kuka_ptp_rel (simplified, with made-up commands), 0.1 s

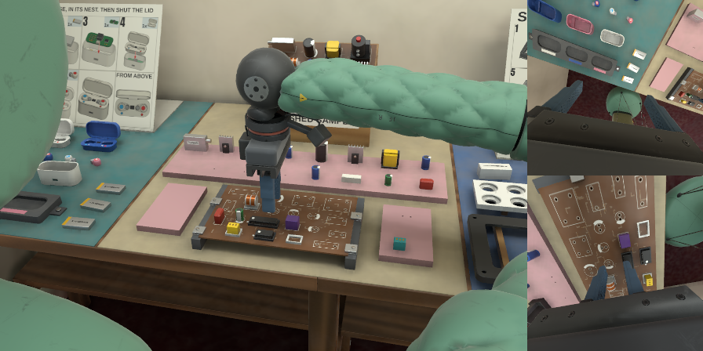R joints 91 45 -85 121 -87 94 -7, 642 -122 882, 0 0 -100, -99 12 0, 30. L joints 93 54 -64 111 102 -115 60, 679 294 1086, 0 0 -100, 0 -100 0, 110. Torso joints 496. Camera -57 -213 1350, 85 12 -52, 12 -99 -4

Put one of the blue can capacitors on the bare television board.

R: PTP_REL {A1 -0.15, A2 0.09, A3 0.13, A4 -2.86, A5 -0.32, A6 0.18, A7 -2.97}
